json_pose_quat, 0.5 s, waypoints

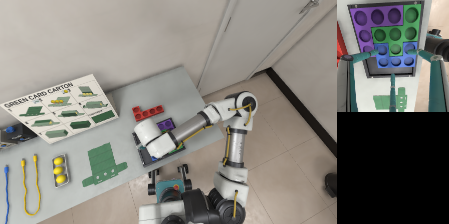R 386 60 878, -1 3 -100, -96 27 2, 99, tips 0 -56 199, 49 28 199, -48 28 199. Base. Camera 274 -10 1639, 36 -4 -93, -11 -99 0
{"arm": {"position": [0.386, 0.060, 0.878], "rotation": [0.007, -0.605, 0.796, 0.016], "gripper": 0.099, "thumb": [0.000, -0.056, 0.199], "index": [0.049, 0.028, 0.199], "middle": [-0.048, 0.028, 0.199]}, "base": [0.000, 0.000, 0.000]}

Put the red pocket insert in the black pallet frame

{"arm": {"position": [0.511, 0.096, 0.898], "rotation": [0.007, -0.326, 0.945, 0.004]}}
